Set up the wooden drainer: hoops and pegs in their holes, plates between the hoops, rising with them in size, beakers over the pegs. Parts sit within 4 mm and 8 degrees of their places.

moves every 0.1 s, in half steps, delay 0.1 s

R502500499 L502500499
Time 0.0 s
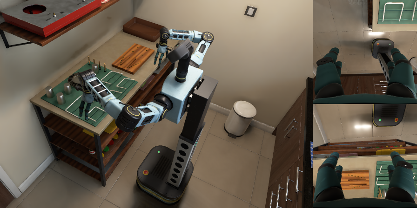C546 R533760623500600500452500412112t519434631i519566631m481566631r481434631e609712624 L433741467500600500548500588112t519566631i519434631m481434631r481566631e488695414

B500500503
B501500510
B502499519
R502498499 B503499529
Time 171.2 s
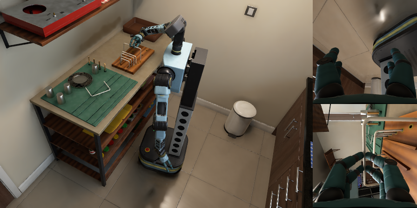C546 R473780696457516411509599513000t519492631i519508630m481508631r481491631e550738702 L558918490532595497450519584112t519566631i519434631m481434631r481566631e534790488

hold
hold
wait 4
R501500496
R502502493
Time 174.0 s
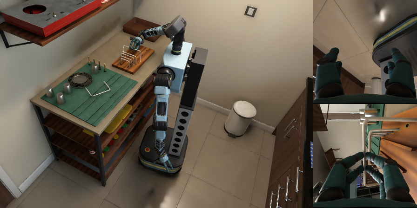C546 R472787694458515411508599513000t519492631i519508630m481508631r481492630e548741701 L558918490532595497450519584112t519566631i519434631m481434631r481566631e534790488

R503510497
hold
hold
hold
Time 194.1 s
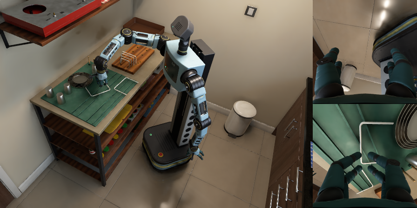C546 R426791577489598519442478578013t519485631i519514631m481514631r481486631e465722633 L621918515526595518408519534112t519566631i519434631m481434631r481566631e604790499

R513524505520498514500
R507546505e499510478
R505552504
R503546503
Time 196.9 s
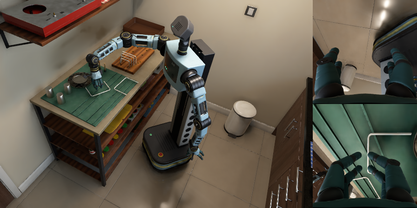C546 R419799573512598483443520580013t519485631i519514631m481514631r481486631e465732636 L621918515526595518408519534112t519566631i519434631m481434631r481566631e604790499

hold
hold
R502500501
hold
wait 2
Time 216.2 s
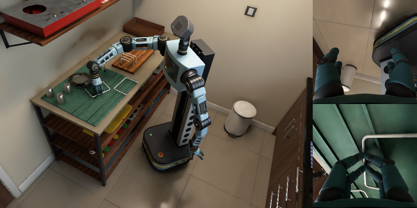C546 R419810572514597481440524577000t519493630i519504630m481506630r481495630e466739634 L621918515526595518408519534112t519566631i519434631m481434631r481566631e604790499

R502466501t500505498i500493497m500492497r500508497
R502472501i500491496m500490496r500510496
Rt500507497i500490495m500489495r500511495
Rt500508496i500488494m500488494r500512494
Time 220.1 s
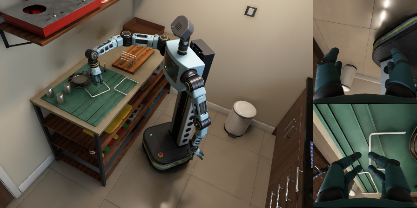C546 R418787572514597480440524576014t519485631i519515631m481515631r481485631e464730635 L620918514526595517408519534112t519566631i519434631m481434631r481566631e603790497

B528523500
B527522500
B517514500
hold
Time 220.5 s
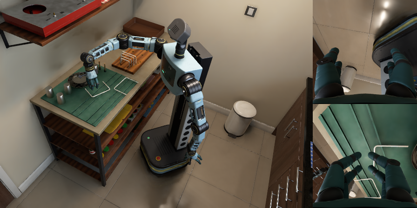C546 R411788558514597481440523577014t519485631i519515631m481515631r481485631e458730623 L613918501527595518408519534112t519566631i519434631m481434631r481566631e597790485

hold
hold
hold
hold
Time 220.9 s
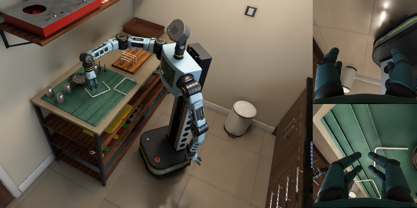C546 R413787560514597480440524576014t519485631i519515631m481515631r481485631e458730624 L614918502526595517408519534112t519566631i519434631m481434631r481566631e597790485

hold
hold
hold
hold
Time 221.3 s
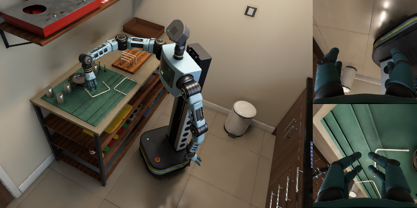C546 R412788559514597481440524577014t519485631i519515631m481515631r481485631e458730624 L614918501526595518408519534112t519566631i519434631m481434631r481566631e597790485

hold
hold
hold
hold
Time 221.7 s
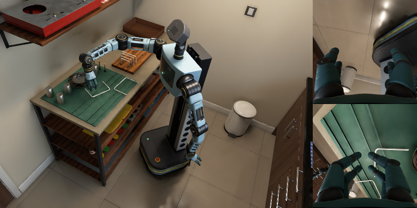C546 R412788559514597481440524577014t519485631i519515631m481515631r481485631e458730624 L614918501526595518408519534112t519566631i519434631m481434631r481566631e597790485

R497502508502512501500
R493504512504524500500
R490508515506538500500
R487510519507544498500
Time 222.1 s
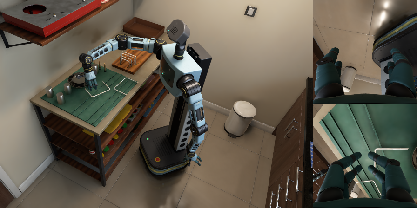C546 R411788560512598481449522583014t519485631i519515631m481515631r481485631e458730625 L614918501526595518408519534112t519566631i519434631m481434631r481566631e597790485

R486510520507548498500
R484510520509550499500
R484510520509550499500
R484510520509550499500
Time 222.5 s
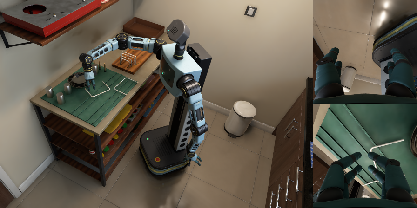C546 R408790563508598483474518595014t519485631i519515631m481515631r481485631e459730626 L614918501526595517408519534112t519566631i519434631m481434631r481566631e597790485

R486512520509550499500
R486512520508550501500
R483510522508550501500
R484510520509550499500
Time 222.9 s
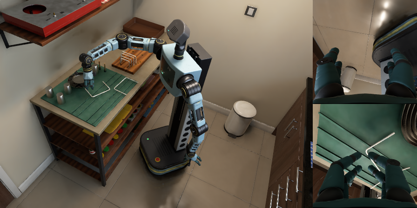C546 R406792566504599486499514599014t519485631i519515631m481515631r481485631e459730627 L614918501526595518408519534112t519566631i519434631m481434631r481566631e597790485

R484510520509550499500
R484512520509548499500
R484512520509548499500
R486510520509550499500
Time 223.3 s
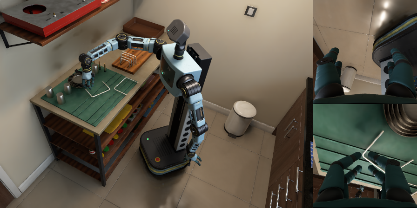C546 R402795570502600490531509595014t519485631i519515631m481515631r481485631e458730625 L614918501526595518408519534112t519566631i519434631m481434631r481566631e597790485

R486510520509550499500
R486510520508550501500
R484512520508550501500
R484512520509548499500
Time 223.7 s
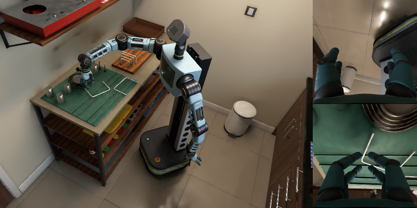C546 R400796573500600495554505584014t519485631i519515631m481515631r481485631e458731624 L614918501526595517408519534112t519566631i519434631m481434631r481566631e597790485

R484514520509546499500
R487518517509542499500
R491524512506530500500
R495526507
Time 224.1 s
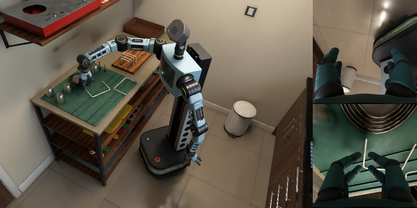C546 R397799576500600499574500568014t519485631i519515631m481515631r481485631e458732621 L614918501526595517408519534112t519566631i519434631m481434631r481566631e597790485

hold
R501510503
hold
hold
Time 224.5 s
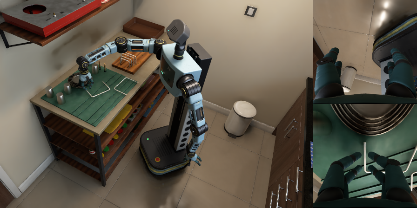C546 R397802577500600500577500564014t519485631i519515631m481515631r481485631e458733620 L614918501526595517408519534112t519566631i519434631m481434631r481566631e597790485

hold
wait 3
R502520501
R502540501
R502552501
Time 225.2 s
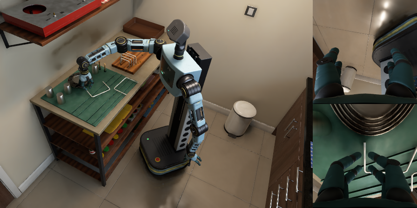C546 R397804577500600500577500564014t519485631i519515631m481515631r481485631e458735619 L614918501526595517408519534112t519566631i519434631m481434631r481566631e597790485

R502552501499502502500
R502540501
R501528503
R501514503
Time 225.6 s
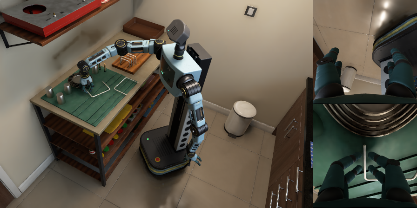C546 R397812576500600500577500564014t519485631i519515631m481515631r481485631e459738618 L614918501526595518408519534112t519566631i519434631m481434631r481566631e597790485

hold
hold
hold
hold
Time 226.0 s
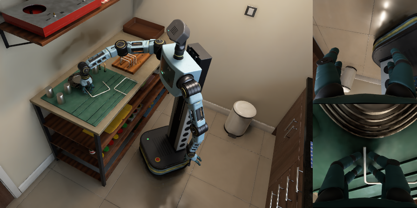C546 R397813577500600500577500564014t519485631i519515631m481515631r481485631e459739618 L614918501526595518408519534112t519566631i519434631m481434631r481566631e597790485

Rt500505500i500494500m500494500r500505500
hold
Rt500506500i500494500m500494500r500505500
Rt500506500i500494500m500494500r500506500
Rt500501500i500499500m500497500r500506500
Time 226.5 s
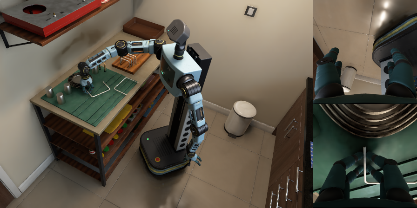C546 R397813577500600500577500564003t519491632i519510632m481510632r481490632e459739618 L614918501526595518408519534112t519566631i519434631m481434631r481566631e597790485

Rt500503498i500494497m500495498r500504498
Rt500508496i500486493m500487494r500511494
Rt500513494i500480490m500481490r500518490
Rt500513493i500480489m500480489r500519489
Rr500518490
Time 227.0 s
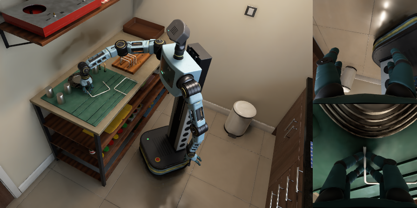C546 R397813577500600500577500564000t519492630i519508631m481508631r481492631e459739618 L614918501526595518408519534112t519566631i519434631m481434631r481566631e597790485

Rt500512494
R502494501
R502490501
R502486501
R502486501
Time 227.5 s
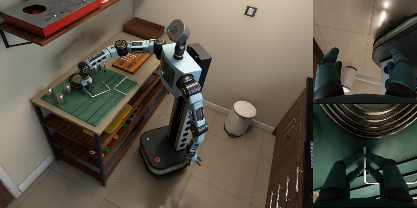C546 R397812577499600500577500564000t519492630i519508631m481508631r481492631e459738618 L614918501526595518408519534112t519566631i519434631m481434631r481566631e597790485

hold
hold
R502496501
hold
hold
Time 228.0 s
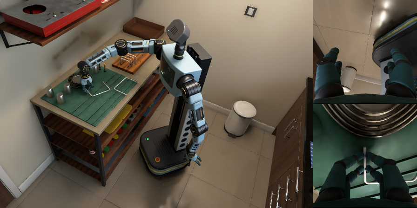C546 R396811577499600500577500564000t519492630i519508631m481508631r481492631e458738618 L614918501526595518408519534112t519566631i519434631m481434631r481566631e597790485

R507498494498492499500
R512498485498484499500
R515498476501478498500
R517498472501476498500
R517498470500474500500
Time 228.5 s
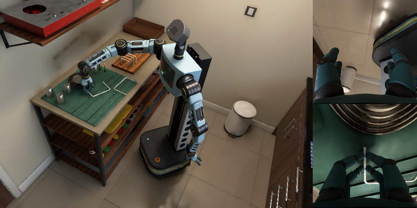C546 R398811573500600500570500571000t519492630i519508631m481508631r481492631e458738617 L614918501526595517408519534112t519566631i519434631m481434631r481566631e597790485

R519498471498474499500
R519498471498472499500
R519498471500474500500
R519498471500474500500
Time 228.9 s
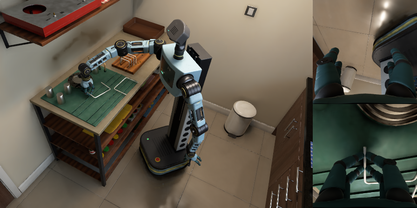C546 R401811568500600500558500581000t519492630i519508631m481508631r481492631e458738615 L614918501526595517408519534112t519566631i519434631m481434631r481566631e597790485

R517498470500474500500
R515502478498478499500
R510506485498486499500
R507510492500492500500
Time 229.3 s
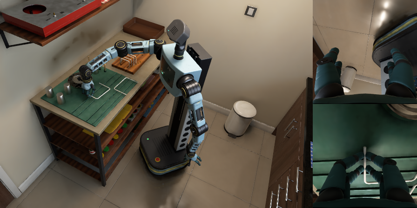C546 R403811564500600500548500588000t519492630i519508631m481508631r481492631e459738613 L614918501526595518408519534112t519566631i519434631m481434631r481566631e597790485

R505510498
R502508501
R502504501
hold
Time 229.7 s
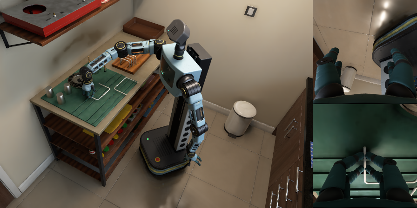C546 R403813563500600500546500589000t519492630i519508631m481508631r481492631e459739613 L614918501526595518408519534112t519566631i519434631m481434631r481566631e597790485

Rt500511495
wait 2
Rt500506498i500490495m500490495r500510496
Rt500501500i500501500m500501500r500501500
Rt500498500i500502500m500502500r500498500
Rt500496500i500504500m500504500r500496500
